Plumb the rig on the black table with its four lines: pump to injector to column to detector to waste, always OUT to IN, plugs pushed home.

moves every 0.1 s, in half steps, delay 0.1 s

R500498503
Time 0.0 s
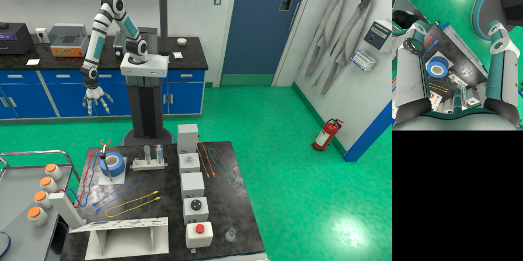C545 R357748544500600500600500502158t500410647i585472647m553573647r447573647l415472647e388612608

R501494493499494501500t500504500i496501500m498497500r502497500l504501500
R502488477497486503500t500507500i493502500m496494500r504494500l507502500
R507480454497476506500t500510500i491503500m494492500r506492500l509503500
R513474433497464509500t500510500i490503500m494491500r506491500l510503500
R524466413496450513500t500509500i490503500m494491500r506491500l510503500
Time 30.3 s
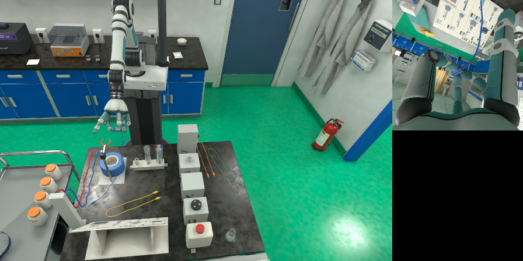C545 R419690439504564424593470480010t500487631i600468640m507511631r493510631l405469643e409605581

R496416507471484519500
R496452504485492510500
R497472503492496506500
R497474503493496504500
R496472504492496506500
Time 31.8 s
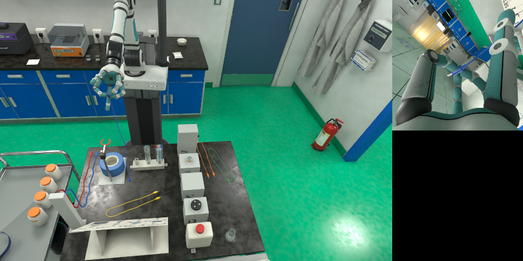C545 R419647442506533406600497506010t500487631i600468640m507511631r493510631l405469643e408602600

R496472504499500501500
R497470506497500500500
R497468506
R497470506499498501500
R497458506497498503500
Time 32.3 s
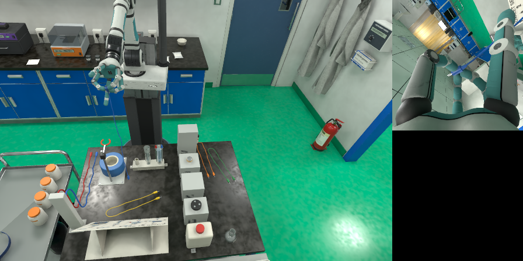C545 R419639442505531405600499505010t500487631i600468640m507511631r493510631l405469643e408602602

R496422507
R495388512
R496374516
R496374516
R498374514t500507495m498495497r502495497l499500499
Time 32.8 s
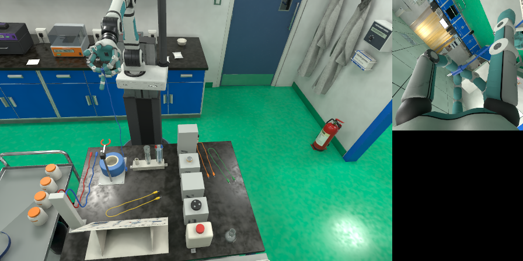C545 R419614445506531405600500506010t500487631i600468640m507511631r493510631l405469643e408602605

R496380513
R496400513
R495422512m498494496r502494496l502500501
R496442507
R497460506
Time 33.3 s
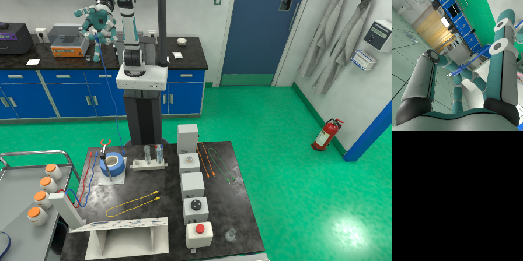C545 R418588447506531405600500506010t500487631i600468640m508511632r492510632l405469643e408602602

R496480504
hold
hold
hold
hold
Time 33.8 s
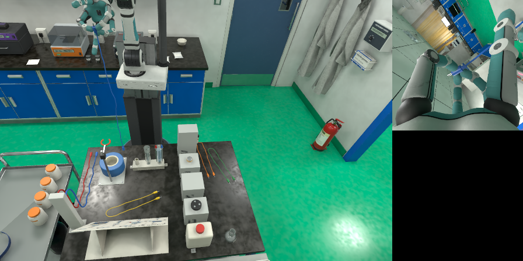C545 R418584448506531405600500506010t500487631i600468640m508511632r492510632l407470644e408602602

hold
hold
B499502499
B498505499
B497508498
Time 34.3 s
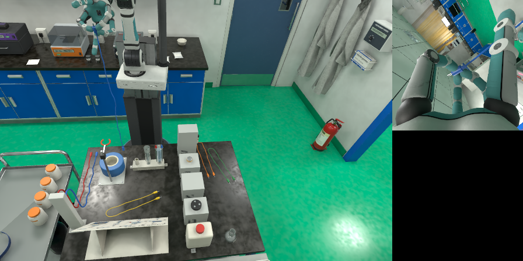C545 R418584448506531405600500506010t500487631i600468640m508511632r492510632l407470644e409602602

R502498504 B496511497
B494514496
B493517495
B492520494
B491523493
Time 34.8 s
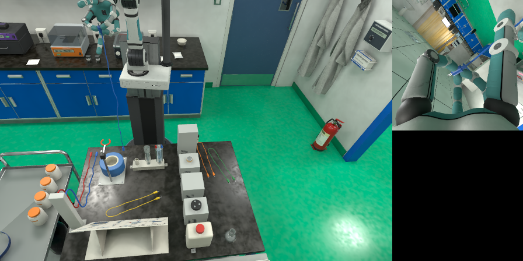C545 R423584451504531405600500505010t500487631i600468640m508511632r492510632l407470644e416602606

B490525493
B489528492
B487531491
B486534490
B486536490
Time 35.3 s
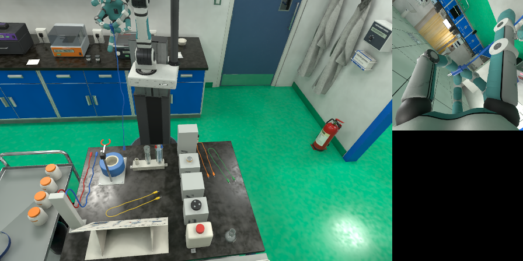C545 R433585456502531405600500502010t500487631i600468640m508511632r492510632l407470644e432602612

B485538489
B484540488
B483542488
B483544488
B482546487
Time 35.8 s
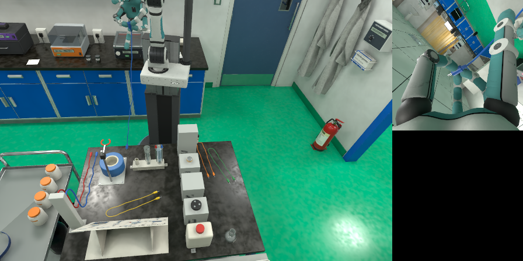C545 R447584464497531405600500497010t500487631i600468640m508511632r492510632l407470644e453602620

B481548486
B480550486
B480551485
B480552485
B480553485
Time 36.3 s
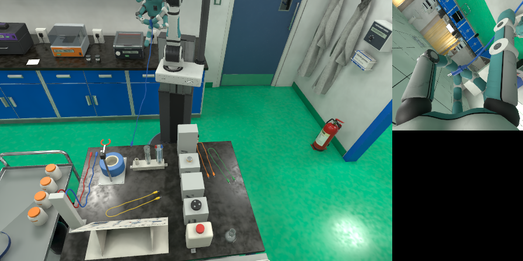C545 R466584473492531405600500492010t500487631i600468640m508511632r492510632l407470644e480602628

B479554485
B478554484
B478555484
B478555484
B478556484
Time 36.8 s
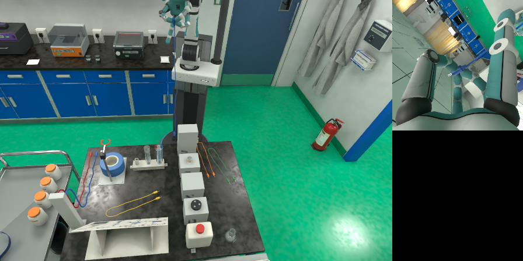C545 R486584482487531406599500486010t500487631i600468640m508511632r492510632l407470644e510602636

B479556484
B479556484
B478555484
B478555484
B479554484
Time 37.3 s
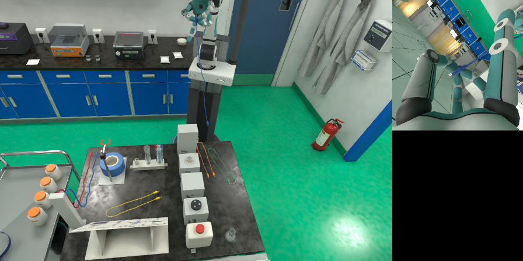C545 R508584489481531407598500480010t500487631i600468640m508511632r492510632l407470644e541602641

B479553485
B479552485
B480551485
B481550486
B481549486
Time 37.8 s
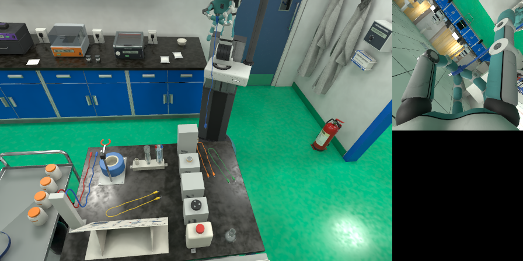C545 R527584495476531408597500475010t500487631i600468640m508511632r492510632l407470644e564602644

B481547487
B482545487
B483543488
B484541488
B485539489
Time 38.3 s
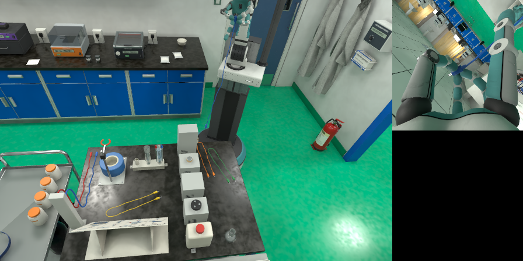C545 R547584499471531409595500470010t500487631i600468640m508511632r492510632l407470644e595602647

B486537489
B486534490
B487532491
B488529492
B489527492
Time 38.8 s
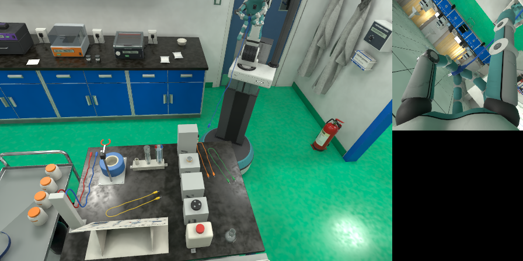C545 R561584501468531410594500466010t500487631i600468640m508511632r492510632l407470644e614602647

B490524493
B492521494
B493518495
B494515495
B495512496
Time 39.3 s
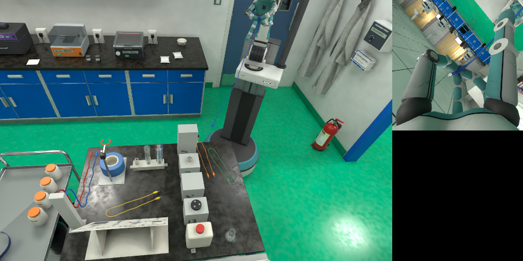C545 R570584503466531411593500464010t500487631i600468640m508511632r492510632l407470644e625602647

B496509497
B497506498
B499503499
B500503499
B501506496
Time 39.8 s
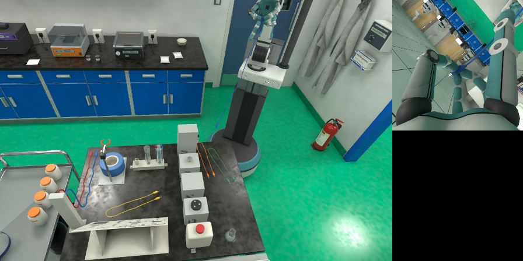C545 R573584503465531411593500463010t500487631i600468640m508511632r492510632l407470644e629602647

B503511492
B504517487
B505523483
B506528479
B507533475
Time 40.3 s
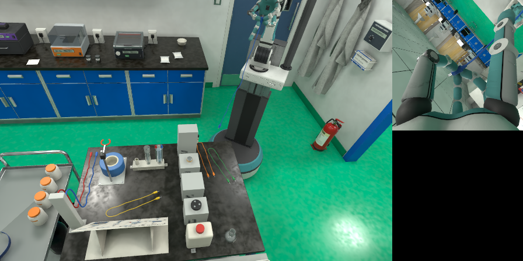C545 R572584501461531413591500459010t500487631i600468640m508511632r492510632l407470644e636602641

B508539471
B510544467
B511548463
B512551460
B513555458
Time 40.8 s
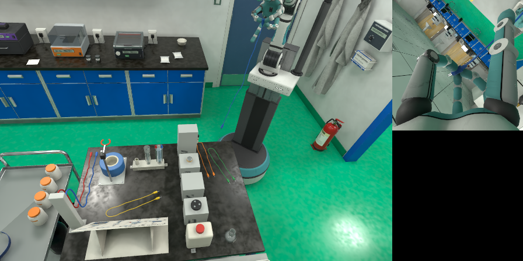C545 R572584496452530418586500450010t500487631i600468640m508511632r492510632l407470644e649602630

B515559455
B515563452
B516565450
B517567449
B517569447
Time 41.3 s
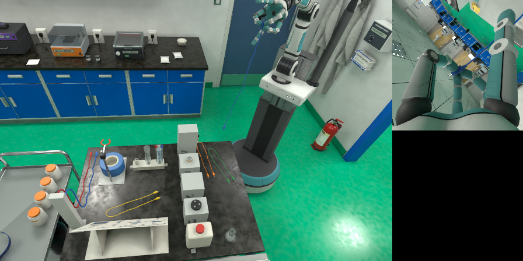C545 R569584487437530428575500434010t500487631i600468640m508511632r492510632l407470644e672602601

B517571446
B518572445
B518572445
B518572445
B518572445
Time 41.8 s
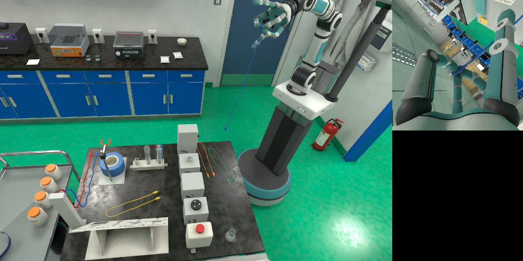C545 R565584478424531443560500420010t500487631i600468640m508511632r492510632l407470644e689602569

B518572445
B517570446
B517568448
B517566449
B516564451
